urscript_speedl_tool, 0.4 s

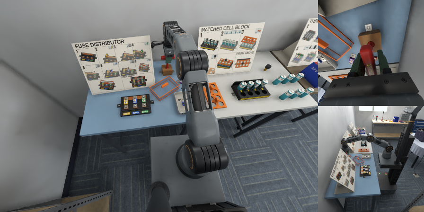R 59 535 668, 0 100 -1, -13 1 99, 34. Base. Head -4 60. Camera 649, 0 87 50, 100 0 0

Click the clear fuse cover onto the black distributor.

speedl(in_tool([0.000, 0.000, -0.030, 0.00, 0.00, 0.00]), a=5)
rq_move(163)
set_base([0.000, 0.000, 0.000])
set_head([0.00, 0.00])
